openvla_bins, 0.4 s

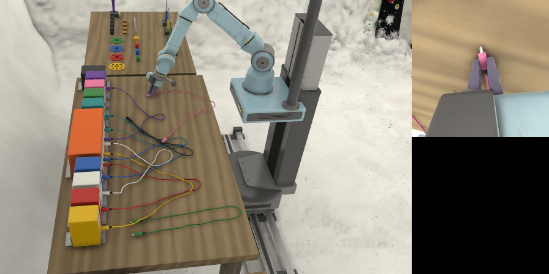R -275 -220 2066, -42 84 35, -56 -54 63, 11. Base. Camera 1138, 7 -78 -62

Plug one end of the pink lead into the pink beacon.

128 99 104 128 129 129 0 128 128 128
